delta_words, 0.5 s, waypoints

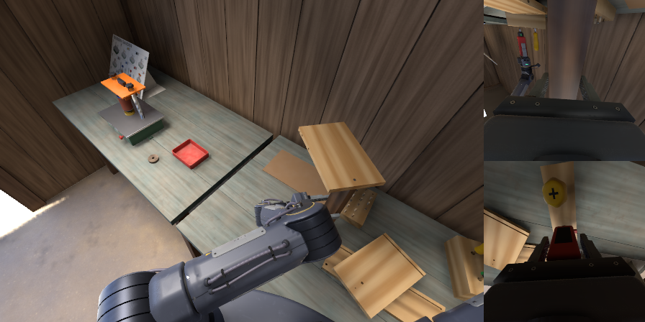R 731 679 183, 0 100 0, 92 0 -39, 62. L 296 676 381, 99 0 14, -14 -1 99, 60. Base. Head 12 49. Camera 841, 0 76 65, 100 0 0

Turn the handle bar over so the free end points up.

R up 16 tipaway 0 open 4 L up 15 away 1 tipaway 0 close 10 B500500500
